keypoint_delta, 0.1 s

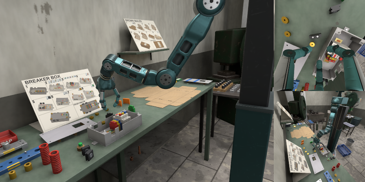R -171 323 909, 2 100 2, 68 0 -73, 49, tips 0 -33 153, 29 17 153, -28 16 152. Base. Camera 433, -1 27 96, 100 6 0

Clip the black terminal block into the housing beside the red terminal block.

R498505525489500496505500500t500500500i500500500m500500500
